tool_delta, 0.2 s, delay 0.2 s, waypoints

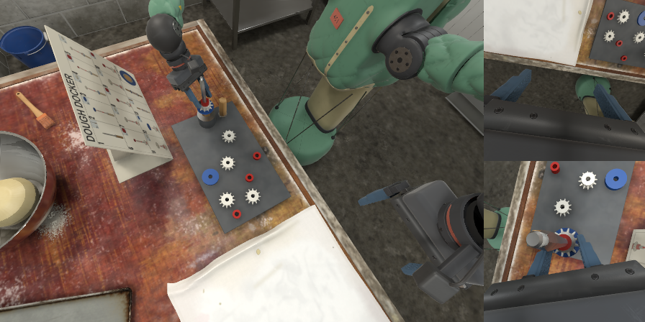R -82 594 443, 41 86 -29, -59 0 -81, 44. L 274 358 16, 0 100 0, -43 0 90, 110. Camera 737, 7 93 36, 100 -8 0

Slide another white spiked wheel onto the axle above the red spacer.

R494560483500500500500 L500500500500500500500
